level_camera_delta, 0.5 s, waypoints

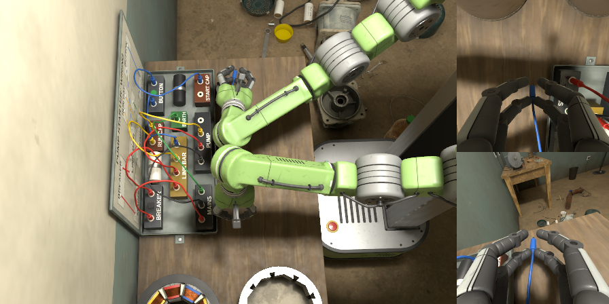R -4 1203 648, 3 49 87, 97 18 -14, 12, tips 18 -14 147, 18 14 147, -18 8 146, -18 -9 147. L -7 1193 266, 0 99 -14, -100 -1 -3, 12, tips 18 14 147, 18 -14 147, -18 -9 146, -18 9 146. Base. Camera 1274, -2 94 33, 100 2 0

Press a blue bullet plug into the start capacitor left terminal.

R502464507460538533501i500500500m499491496r497509496 L503470573513448511501i500500500m500510496r497488495 B500500500
